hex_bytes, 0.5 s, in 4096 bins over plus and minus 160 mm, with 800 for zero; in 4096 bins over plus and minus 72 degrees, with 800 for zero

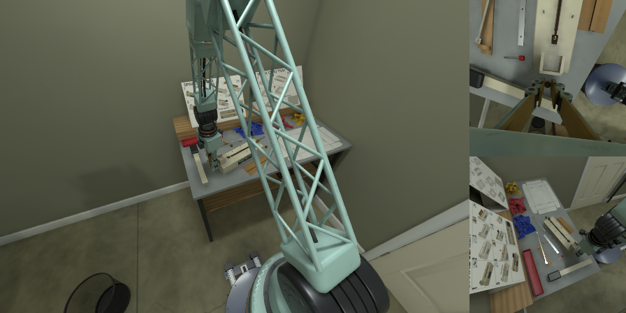R -125 719 638, 1 100 -1, 61 -1 -80, 17. Camera 792, 0 71 70, 100 0 0

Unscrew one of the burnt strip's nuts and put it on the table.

7FF8059FF8008007FFF1C
